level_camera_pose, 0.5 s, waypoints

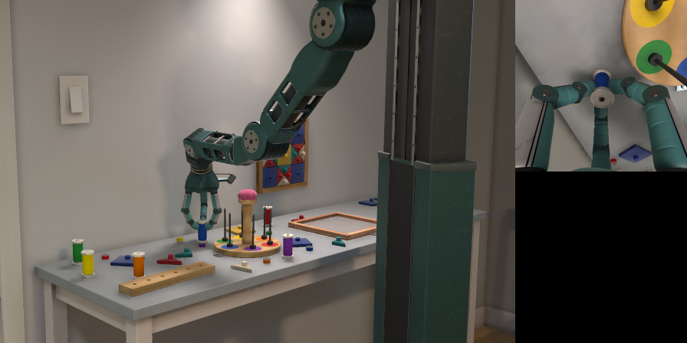R -151 426 1875, 0 100 0, -3 0 -100, 19, tips 0 -17 151, 16 9 151, -16 9 152. Base. Camera 481, 0 15 99, 100 -1 0
R462606719500600500497500400019t500500500i500500500m500500500 B500500500

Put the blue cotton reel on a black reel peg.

R462602719500600500497500400005t500507497i491495496m509494495
